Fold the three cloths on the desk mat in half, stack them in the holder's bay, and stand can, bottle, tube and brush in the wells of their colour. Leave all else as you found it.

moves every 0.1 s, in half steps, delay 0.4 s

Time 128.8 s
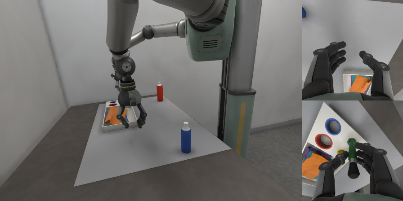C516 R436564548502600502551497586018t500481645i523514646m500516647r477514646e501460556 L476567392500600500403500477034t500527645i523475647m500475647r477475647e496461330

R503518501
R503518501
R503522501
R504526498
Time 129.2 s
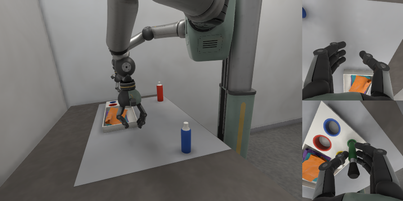C516 R436569548503600502551497586018t500481645i523514646m500516647r477514646e500463556 L476567392500600500403500477034t500527645i523475647m500475647r477475647e496461330

R504526498
R503520501
R503512501
hold
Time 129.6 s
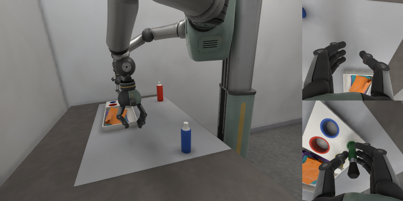C516 R436574548503600502551497586018t500481645i523514646m500516647r477514646e500466554 L476567392500600500403500477034t500527645i523475647m500475647r477475647e496461330

Rt500504499i500499500r500499500
hold
Rt500503499m500497499
Rt500501500m500499500
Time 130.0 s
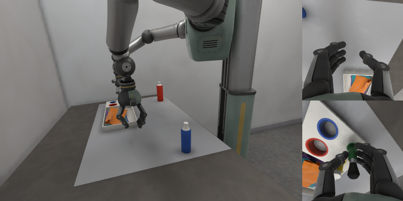C516 R435577548502600503551497586017t500481645i523514646m500516647r477514646e499468554 L476567392500600500403500477034t500527645i523475647m500475647r477475647e496461330

R504502500t500499500i500501500m500499500r500501500
Rt500498500i500502500m500501500r500502500
Rt500498500
Rt500498500i500503500m500501500r500503500
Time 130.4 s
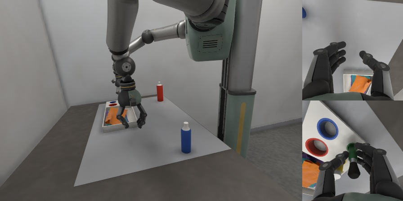C516 R435577548502600503551497586018t500482645i523513646m500517647r477513646e499468554 L476567392500600500403500477034t500527645i523475647m500475647r477475647e496461330

Rt500496500i500504500m500503500r500504500
Rt500493500i500508500m500508499r500508500
Rt500494500m500507499
Rt500496500i500506501m500504500r500506501
hold
